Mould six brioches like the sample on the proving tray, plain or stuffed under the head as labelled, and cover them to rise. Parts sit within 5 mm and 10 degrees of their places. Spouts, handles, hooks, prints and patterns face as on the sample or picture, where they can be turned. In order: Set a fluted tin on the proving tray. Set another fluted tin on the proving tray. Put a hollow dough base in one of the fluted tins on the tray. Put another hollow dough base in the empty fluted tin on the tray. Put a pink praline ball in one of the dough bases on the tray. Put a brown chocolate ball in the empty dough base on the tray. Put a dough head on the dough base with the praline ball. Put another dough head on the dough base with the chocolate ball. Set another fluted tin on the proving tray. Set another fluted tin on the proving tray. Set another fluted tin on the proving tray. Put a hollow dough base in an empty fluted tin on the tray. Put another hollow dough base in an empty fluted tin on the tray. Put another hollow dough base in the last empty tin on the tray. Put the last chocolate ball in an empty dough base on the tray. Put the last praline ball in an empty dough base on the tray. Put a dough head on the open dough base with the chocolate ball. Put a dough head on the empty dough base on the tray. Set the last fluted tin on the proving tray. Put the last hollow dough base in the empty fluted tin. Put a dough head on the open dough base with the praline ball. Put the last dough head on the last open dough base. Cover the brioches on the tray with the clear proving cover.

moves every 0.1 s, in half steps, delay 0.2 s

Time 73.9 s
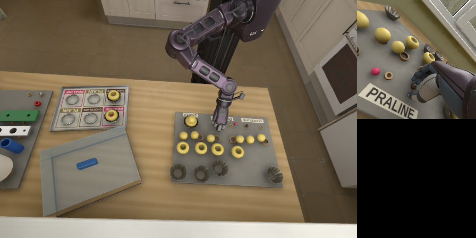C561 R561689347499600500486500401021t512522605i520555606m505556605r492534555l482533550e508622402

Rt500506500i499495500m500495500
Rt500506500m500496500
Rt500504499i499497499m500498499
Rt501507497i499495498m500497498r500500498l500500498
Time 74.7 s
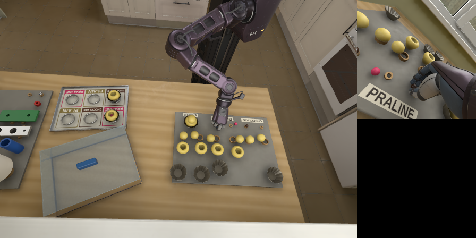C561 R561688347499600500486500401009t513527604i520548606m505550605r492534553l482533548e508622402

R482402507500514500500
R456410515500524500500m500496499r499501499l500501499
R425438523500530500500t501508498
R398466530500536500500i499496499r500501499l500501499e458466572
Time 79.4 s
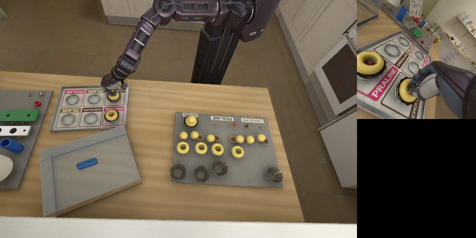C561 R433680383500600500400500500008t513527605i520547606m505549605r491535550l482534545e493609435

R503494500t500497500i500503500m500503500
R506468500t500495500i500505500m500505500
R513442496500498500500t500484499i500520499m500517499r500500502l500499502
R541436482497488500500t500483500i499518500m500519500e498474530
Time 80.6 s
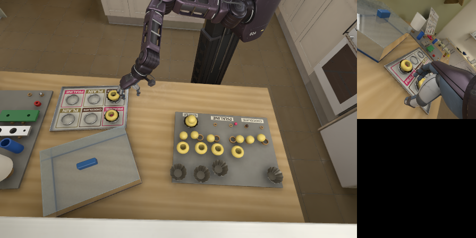C561 R464668368501600496405499470050t512508605i520571606m505570606r491535554l482532549e493602442

R612500458496470499500e500514477
R614498459496470499500r500500501e502514473
R615500460496470499500e503514466
R615500460497470500500e505516459
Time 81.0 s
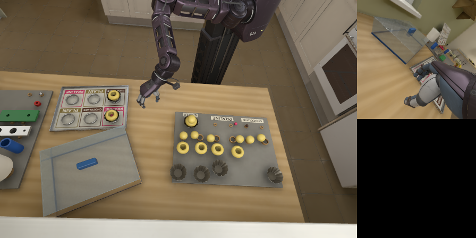C561 R486668360502600494413499451050t512508605i520571606m505570606r491534555l482532550e493603437

R614500462497470500500e508516453
R614500465496470499500e511520451
R614500467496470499500e513524448
R616498468496470499500
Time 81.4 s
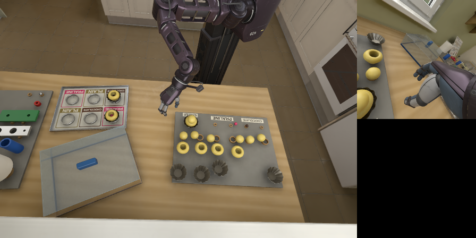C561 R508668352503600492425497434050t512508605i520571606m505570606r491534556l482532550e495607429

R616498468494470500500
R616500470496470499500
R616500473496470499500
R618500475497470500500
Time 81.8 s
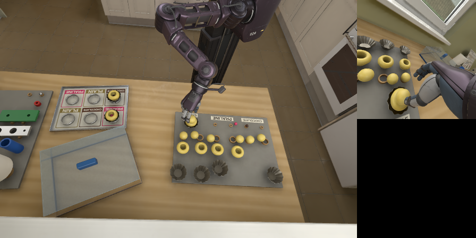C561 R531668345506599490439495421050t512508605i520571606m505570606r491534556l482532550e498612417

R618500475496470501500
R619500476496470499500
R618500477496470499500
R619498479496470499500
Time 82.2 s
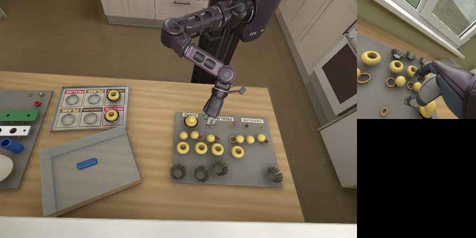C561 R554668340508599489457493410050t512508605i520571606m505570606r491534556l482532550e506618404

R618498480494470500500
R619498482494470500500e563520441
R619500485496470499500
R619500485496470499500e567508449
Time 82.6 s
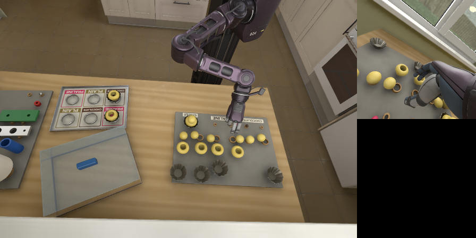C561 R577668336510599488476491403050t512508605i520571606m505570606r491534556l482532550e518624392

R616506487496472499500e570500451
R605514487497478500500e571496456
R586526491497486500500e563510467
R552536496
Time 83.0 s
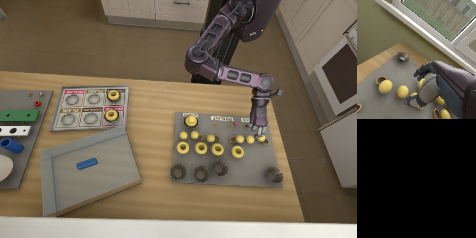C561 R600669333513598488495489401050t512508605i520571606m505570606r491534556l482532550e532625382

R520538500
R501524501
hold
hold
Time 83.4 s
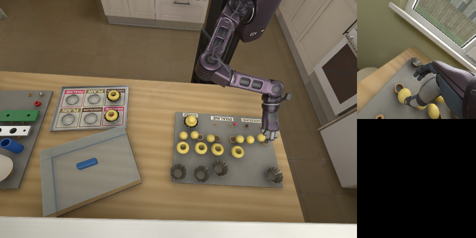C561 R609675332513598488499488401050t512508605i520571606m505570606r491534556l482532550e537628379

hold
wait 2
R499498504
hold
hold
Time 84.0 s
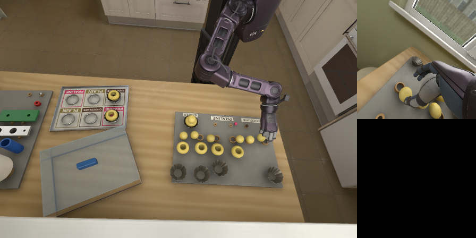C561 R609676332514598488499488401050t512508605i520571606m505570606r491534556l482532550e537628380

hold
R501522501
R501544501
R500554503
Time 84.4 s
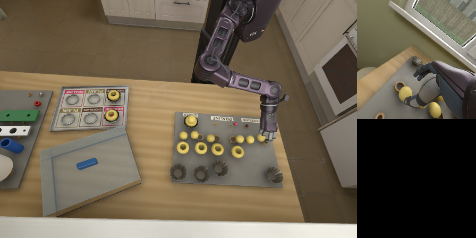C561 R608677332514598488499488401050t512508605i520571606m505570606r491534556l482532550e537629380

R500548503
R500530503
hold
hold
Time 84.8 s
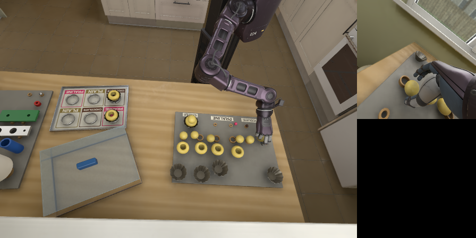C561 R608686332514598488499488401050t512508605i520571606m505570606r491534556l482532550e538633380

hold
R501498501t500510500i500489500m500488500
hold
Rt500510500i499489500m500492500
Rm500496499
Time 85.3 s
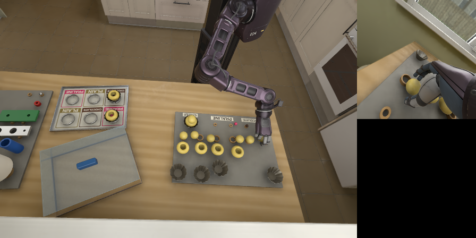C561 R608687332514598488499488401047t512509605i520569606m505568606r491534556l482532550e538633380

Rt500502499i500498499
Rt501505499i500497499m500496499r500500498l500501499
R501496501l501500498
R501488501t501507499i500497500m500496499r500500497
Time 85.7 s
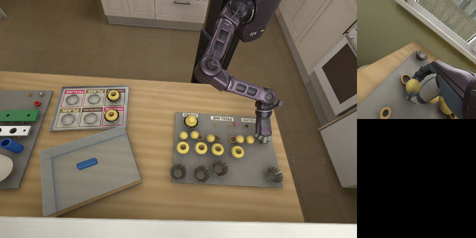C561 R608687332514598488499488401032t512515605i520560605m505560605r491534556l482532550e538633380

R501472501t500507499l501500498
R500454503i499496499m500496499r500500498l500500498
R496430504500502500500r500500498
R486406505500506500500e484442498
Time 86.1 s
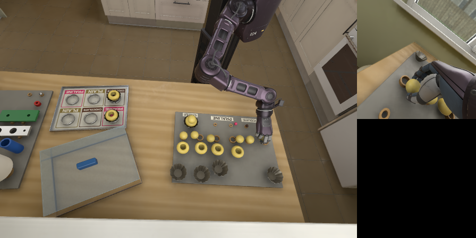C561 R608683332514598488499488401030t513517605i520559606m505559605r492534553l482533547e538631380

R462404509500514500500e472432505
R428428512500520500500t500507499i500498500r500501498l500501499
R401460516500524500500
R387482518499526501500
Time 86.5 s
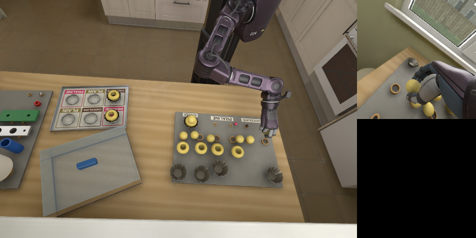C561 R603667333513598487493487401028t512517605i520558605m505558605r492534551l482533546e532621381

R384494521500526503500
R385498520500526503500
R384498518500526500500
R384500518500526500500
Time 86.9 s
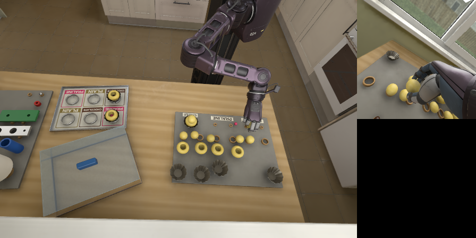C561 R581663336510598484476487404028t512517604i520558605m505558605r492535550l482534545e517619392

R382500520501526501500
R384500518500526503500
R384498518499526501500
R384498518499526501500
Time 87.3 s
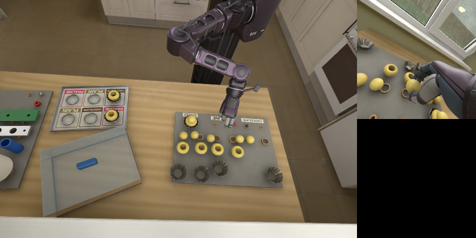C561 R557663339507598483459487410028t512518604i520558605m505558605r492535549l482534545e505617406

R384498518499526501500
R384500518499526501500e468492570
R384500518500526500500e475496563
R385500517501526501500e479496559
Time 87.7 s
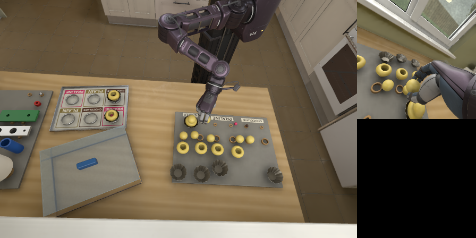C561 R534663342504598481444486418028t512518604i520558605m505558605r492535549l482534545e497614420

R385498517500526503500e482494556
R384500518499526501500e488494548
R384498518499526501500e491494542
R385498517499526501500e492498535
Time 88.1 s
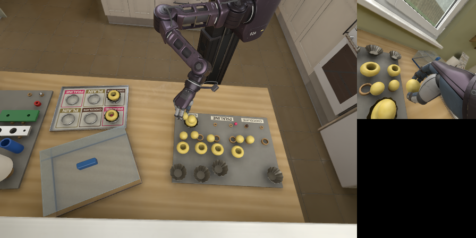C561 R511663346500598481431486429027t512518604i520558605m505558605r492535549l482534545e493614431

R385498517499526501500
R385498517500524500500
R385500517501526501500
R385498517500526503500e500500503
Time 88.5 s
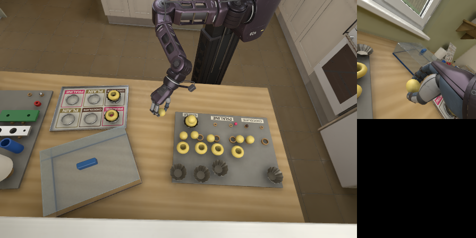C561 R487663349496598480419486443027t512518604i520558605m505558605r492535549l482534545e492613438

R385498517499526501500e500504497
R385498517499526501500e502506493
R385500517499526501500e502508479
R385502517500526503500
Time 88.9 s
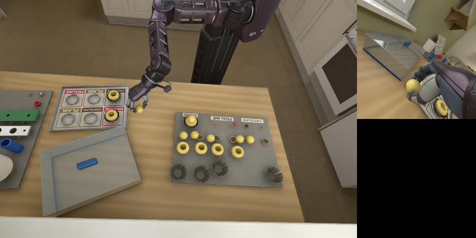C561 R464663352493598481411486457027t512518604i520558605m505558605r492535549l482534545e492613438

R397514514500522503500
R415534510500516503500
R445544506
R475544503499504501500
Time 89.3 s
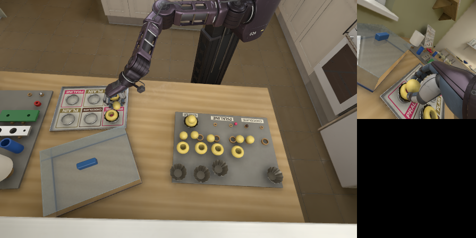C561 R441665355490598483405485472027t512518604i520558605m505558605r492535549l482534545e493614432

R496532501
R503516500
hold
hold
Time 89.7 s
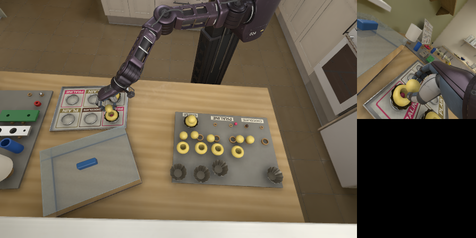C561 R436673356489598482404485475027t512518604i520558605m505558605r492535549l482534545e494616429

hold
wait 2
R507498499
hold
hold
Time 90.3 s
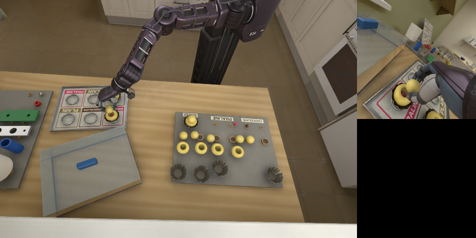C561 R436673356489598482404484475027t512518604i520558605m505558605r492535549l482534545e494616428

hold
R501514499
R500528500
R500530500t499505499
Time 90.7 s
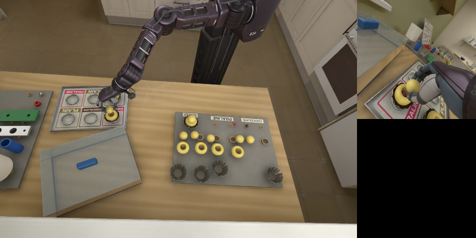C561 R436674356489598482404484475027t512518604i520558605m505558605r492535549l482534545e494616428

R501522501
R503510500
hold
hold
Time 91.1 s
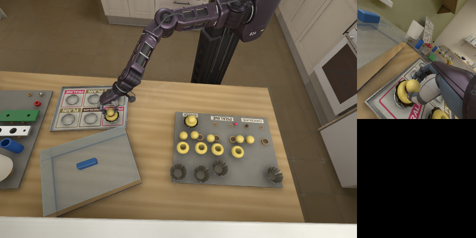C561 R436679356489598482404484475027t511518604i520558605m505558605r492535549l482534545e495617425

Rt501504500m500498500
Rt500501500i500499500m500499500
Rt500499500i500501500m500501500
R504494501t500497500i500504500m500503500
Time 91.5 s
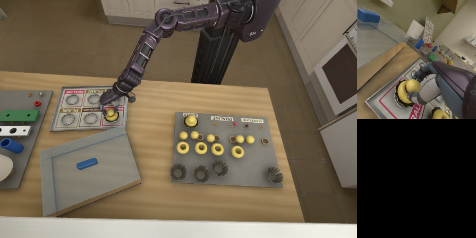C561 R435679356489598482404484475028t511517605i520558605m505558606r492535549l482534545e495617425

R506468500t500495500i500506500m500505500e497502511
R511440500501498501500t501490500i500511500m500512500r500500502l500500501
R544432493503488500500t501493500m500510500r500500503l500499503
R579442490504476501500r500500503
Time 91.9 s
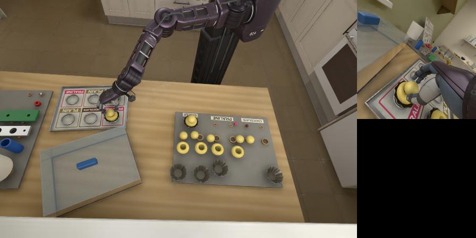C561 R436674355489598483405484474039t511512605i520564606m505564606r492535550l482534545e494617428

R606462483504470501500r500500503l501500503
R618482480504470501500e494494525
R623496477504468499500e497500517
R623500477504468499500r500500501l500500501e498502507
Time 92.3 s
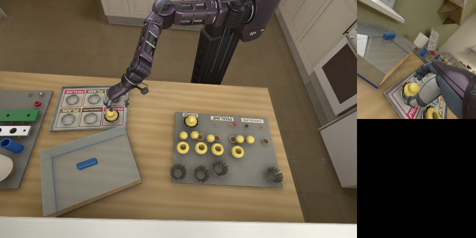C561 R454665353490598484411484458050t512508605i520570605m505571606r492535554l482533549e493613436

R625500479506468500500
R626500478506468500500r500499501
R625502479506468500500
R625502479506468497500
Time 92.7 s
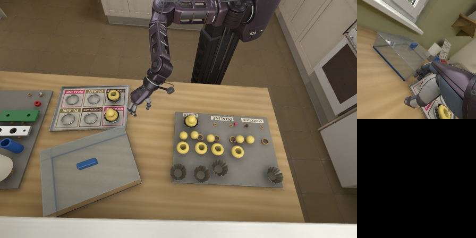C561 R478665349493599485422485439050t512508605i520570605m505571606r492535555l482533550e492613437

R623500480507470499500e506504469
R623500477506470500500e508510462
R622498479506470500500e512508455
R623498477506468500500e513508451
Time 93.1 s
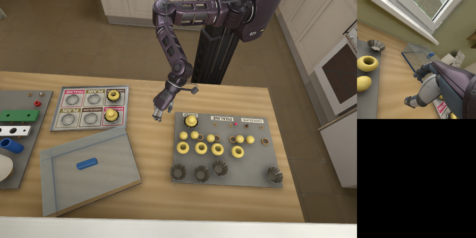C561 R502666345496599488436488424050t512508605i520570605m505571606r492534555l482533550e494613431

R620500480506468500500
R622500479503468500500
R622500479504470499500
R623500480506470500500
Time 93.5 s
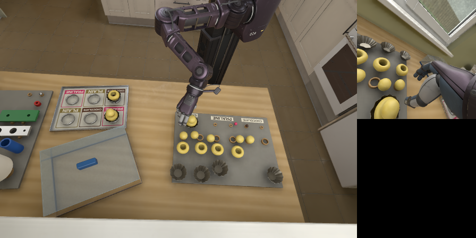C561 R526666341498600491454491412050t512508605i520570605m505571606r492534555l482533550e497615420

R620500480506470500500
R622500479506468500500
R622498479506468500500
R623498480504468501500
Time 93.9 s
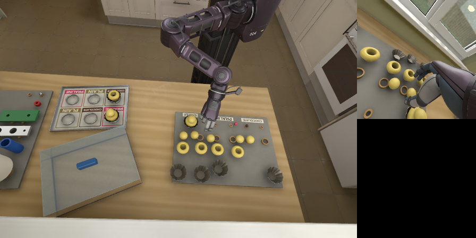C561 R549666337500600494473494404050t512508605i520570605m505571606r492534555l482533550e504617406

R622498482503470500500
R622500482504470499500e566506433
R620502480506470500500e572504436
R618508480504470501500e571500441
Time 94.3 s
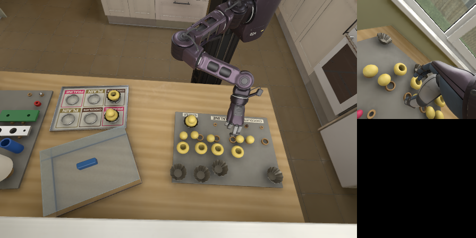C561 R573666333500600497494497400050t512508605i520570605m505571606r492534555l482533550e516619393

R599526484503476500500e564510454
R575542488501482499500
R542550495
R517546500
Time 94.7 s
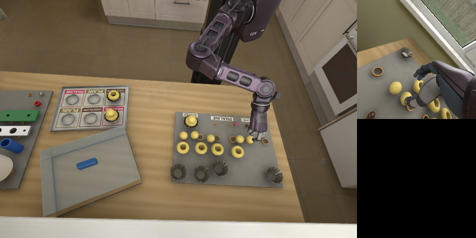C561 R593670329500600500511500401050t512508605i520570605m505571606r492534555l482533550e529621383

R503528503
hold
hold
hold
